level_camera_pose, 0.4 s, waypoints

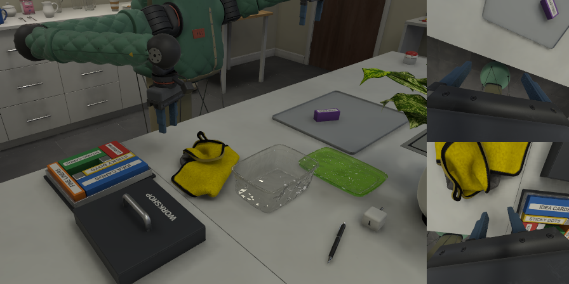R -126 451 885, 0 100 -1, -48 -1 -88, 42. L 383 267 1443, 0 100 0, -68 0 -73, 110. Base. Camera 573, 0 50 87, 100 0 0
R468613471500600499452499412042 L596567611500600500432500427110 B500500500

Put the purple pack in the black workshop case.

R501613488500600500469500405042
